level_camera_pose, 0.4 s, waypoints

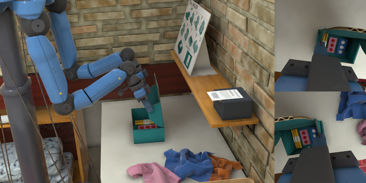R 14 767 1489, 39 92 1, 2 0 -100, 2. L 5 768 1696, 39 92 3, 6 0 -100, 2. Base. Camera 946, -2 41 91, 100 6 0
R503692622539592501502500400002 L501692674539592503506500400002 B500500500

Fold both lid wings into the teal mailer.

R493701622575566501499502400000 L491701674575567505509497400000
